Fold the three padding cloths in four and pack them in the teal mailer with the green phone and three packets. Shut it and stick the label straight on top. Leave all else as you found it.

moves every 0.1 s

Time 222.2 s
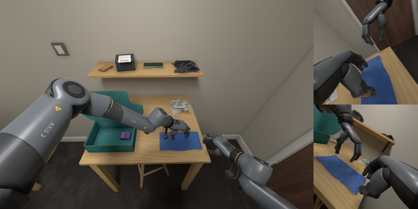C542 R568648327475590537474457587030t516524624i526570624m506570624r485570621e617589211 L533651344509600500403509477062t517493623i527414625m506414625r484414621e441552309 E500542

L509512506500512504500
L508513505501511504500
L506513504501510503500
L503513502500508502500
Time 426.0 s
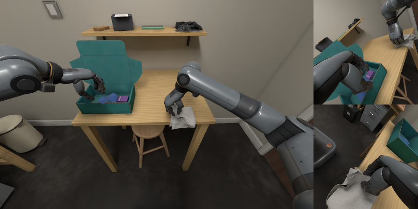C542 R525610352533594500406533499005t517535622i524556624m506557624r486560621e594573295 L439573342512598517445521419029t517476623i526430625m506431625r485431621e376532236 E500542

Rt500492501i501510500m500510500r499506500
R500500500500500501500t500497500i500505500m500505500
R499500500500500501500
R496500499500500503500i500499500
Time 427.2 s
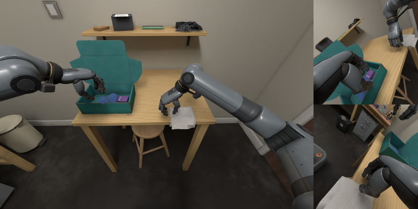C542 R516608351512599500401512499022t517528623i525565624m506566624r486566621e595577293 L440573342512598517445521419029t517476623i526430625m506431625r485431621e376532236 E500542

R492490500500500508500t500502500i500498500m500498500r500497500
R499487500500500506500t500504500i500496500m500496500r500495500
R506484500500500504500
R510483499t500504500i500497500m500496500
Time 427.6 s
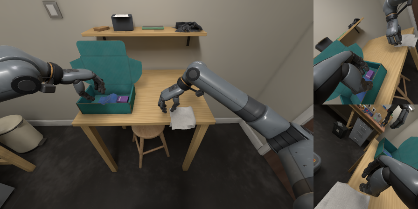C542 R515603351502600500400502499015t517531623i525562624m506563624r486562621e597577292 L440573342512598517445521419029t517476623i526430625m506431625r485431621e376532236 E500542

R511483499500500501500t500502500i500499500m500500501
R510482500500500501500t501508498i500495499m500498500
R509484501500500502500t500499500i500499500m500500501
R506490500t500505499i500497499m500498499
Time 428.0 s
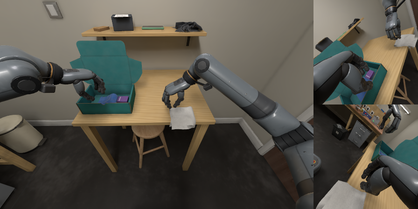C542 R519596351500600501400500499008t518536622i525558624m506561625r486561621e599574291 L440573342512598517445521419029t517476623i526430625m506431625r485431621e376532236 E500542

Rt499498501i500502501m500499500
Rt500501500i500499500
Rt500497501i500502501
hold
Re506484501
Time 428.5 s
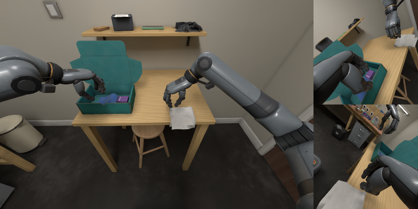C542 R520595351500600500400500499010t517534623i525560625m506560625r486561621e599574291 L440573342512598517445521419029t517476623i526430625m506431625r485431621e376532236 E500542

R499500500e511470500
R500499500500500500500e511465499
Re508466499
Re507466498
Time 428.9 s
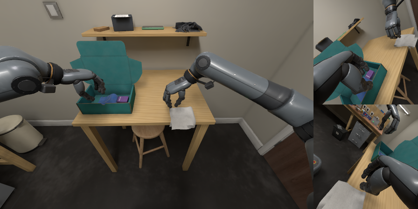C542 R520595351500600500400500499010t517533623i525560625m506560625r486561621e604561291 L439574342512598517445521419029t517476623i526430625m506431625r485431621e376532236 E500542

R500500500500500500500e504467499
Re501469499
Re499468499
Rm500501500e498470498
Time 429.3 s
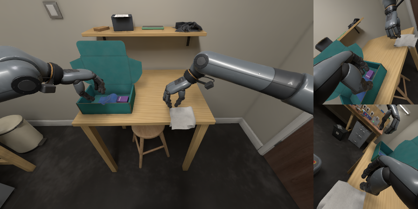C542 R520595351500600500400500499011t517533623i525560625m506560625r486561621e604546290 L440573342512598517445521419029t517476623i526430625m506431625r485431621e376531236 E500542

R502500497501503502500t500494500i501506500m500506500r499506500
R506501493503509505500t500488500i501511500m500512500r499509500
R509502489504513508500t500484500i502516500m500516500r499515500
R510502488504514509500t500482500i502517500m500516500r499516500
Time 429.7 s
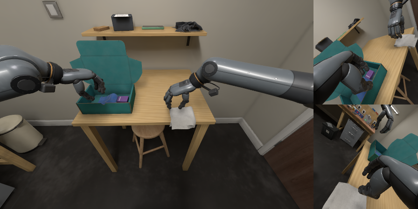C542 R522595348492600505401491513037t517520624i526573625m506574625r485573621e610541284 L439573342512598517445521419029t517476623i526430625m506431625r485431621e376532236 E500542

R509502488503514509500t500484500i501515500m500515500r499513500
R508503489503514508500i501510500m500510500r499511500
R508503489504514508500
R508503488504514508500
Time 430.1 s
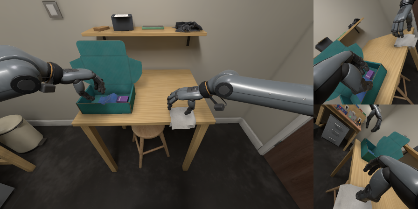C542 R525596343482597513408478533062t517508624i527586625m506586625r484586621e618540271 L440573342512598517445521419029t517476623i526430625m506431625r485431621e376532236 E500542

R508503488504513508500
R508503489504513508500
R508503490503513508500
R507502491503512507500
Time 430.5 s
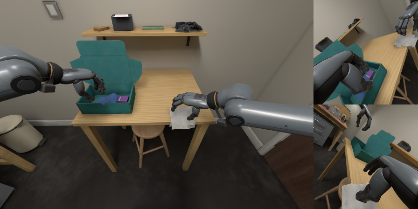C542 R529597339474594523420466549063t517507624i527586625m506586625r484586621e623538259 L440573342512598517445521419029t517476623i526430625m506431625r485431621e376532236 E500542

R506501491503511507500
R505501491503510507500
R505502492502510506500
R505503492502510506500
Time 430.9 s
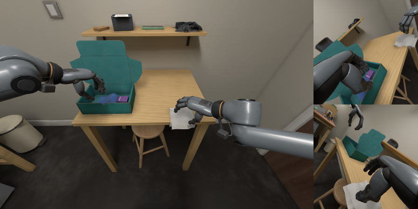C542 R531598335470590530432457559063t517507624i527586625m506586625r484586621e626542250 L439573342512598517445521419029t517476623i526430625m506431625r485431621e376532236 E500542

R506503492503510506500
R506503492503510506500e505518482
R505504493504511506500t500495500i500505500m500505500r500505500e504523483
R502508495506512505500t500492500i501508500m500508500r499508500
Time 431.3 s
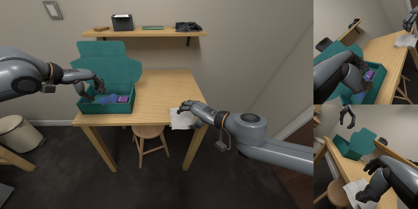C542 R532599333468586539444450565064t517506624i527587625m506587625r484587621e628551243 L439573342512598517445521419029t517476623i526430625m506431625r485431621e376532236 E500542

R501511497508513504500t500493500
R500511497509513503500
R500511497509513503500r500501500
R499511496509513503500
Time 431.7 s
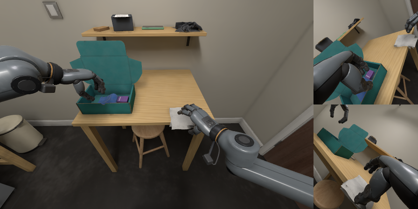C542 R532604332473578557462437568078t517499624i528594625m506594625r483594621e627573236 L439573342512598517445521419029t517476623i526430625m506431625r485431621e376532236 E500542

R499512497509513503500
R499512497509512503500e481545482
R499511497509512503500
R499511497508513503500
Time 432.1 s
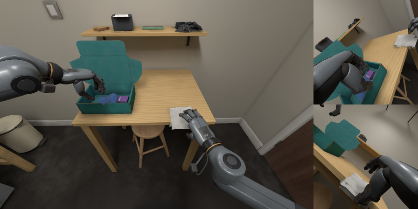C542 R532608331482568571478427564078t517499624i528594625m506594625r483594621e618594227 L439573342512598517445521419029t517476623i526430625m506431625r485431621e376532236 E500542

R498512497508513504500
R498512497509512504500
R498511497509512503500
R498511497508513503500
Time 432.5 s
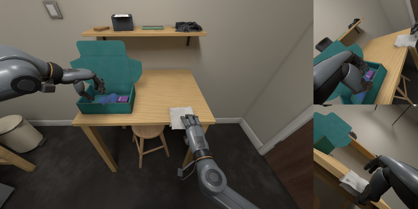C542 R532613330494557582494418557078t517499624i528594625m506594625r483594621e607607220 L439573342512598517445521419029t517476623i526430625m506431625r485431621e376532236 E500542

R498511501507510502500
R499510508504505501500
R500510514
R500510516
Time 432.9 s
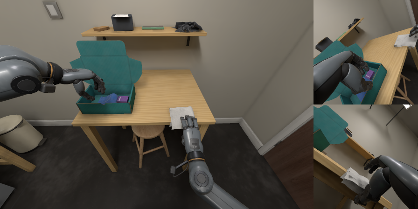C542 R532617334499552585500415552078t517499624i528594625m506594625r483594621e600613222 L440573342512598517445521419029t517476623i526430625m506431625r485431621e376532236 E500542

R500508513
R500504506
hold
hold
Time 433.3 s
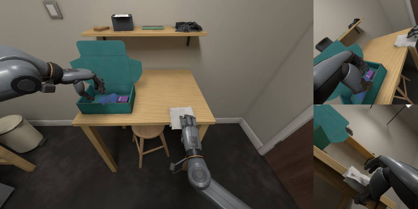C542 R532619336499553585500415553078t517499624i528594625m506594625r483594621e600614224 L440573342512598517445521419029t517476623i526430625m506431625r485431621e376532236 E500542

R500503508
R500506517
R500504518
R500501514e499502512
